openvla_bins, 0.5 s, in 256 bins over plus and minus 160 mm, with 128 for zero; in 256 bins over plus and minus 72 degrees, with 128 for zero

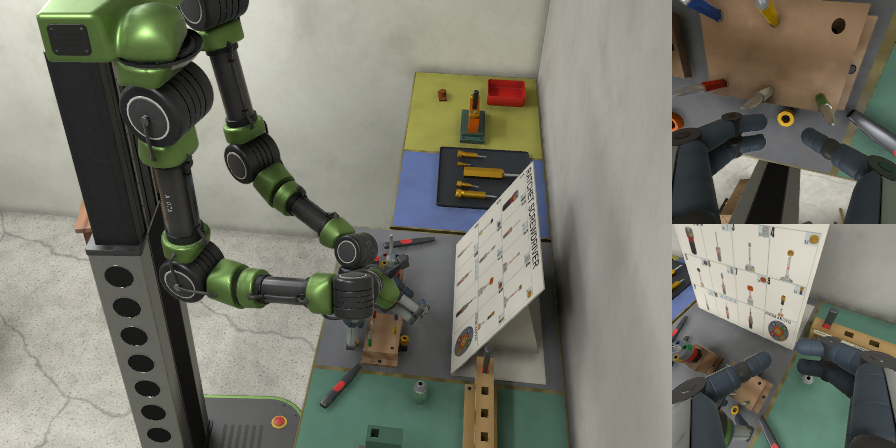R 165 158 1600, 72 31 62, 38 57 -73, 23, tips 0 -21 130, 12 20 130, -12 20 130. L 43 259 1830, 3 67 74, -13 74 -66, 33, tips 0 26 130, 12 -24 130, -12 -25 130. Base. Camera 2223, -2 -78 -62

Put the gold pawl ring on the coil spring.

128 128 128 128 128 128 47 128 128 128 128 128 128 128 128 128 128 142 140 128 128 128 66 128 128 128 128 128 128 128 128 128 128 128 128
